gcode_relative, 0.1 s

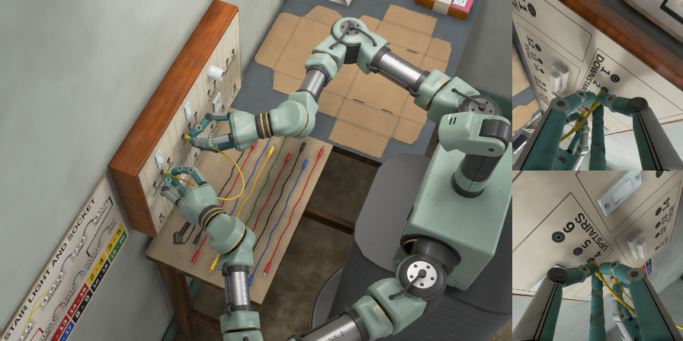R 627 73 349, 85 49 -20, -53 78 -32, 6, tips 0 -11 145, 10 5 145, -9 4 145. L 626 185 350, 85 -45 -26, 52 74 43, 6, tips 0 10 145, 10 -5 146, -10 -5 145. Base. Camera 155 766 1660, 20 -45 -87, -91 -41 0

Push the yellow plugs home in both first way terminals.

T1 G91 G1 X1.4 Y0.1 Z-0.3 A0.0 B0.0 C0.0 S13.5
T2 G91 G1 X0.9 Y0.6 Z-0.5 A0.0 B0.0 C0.0 S11.7
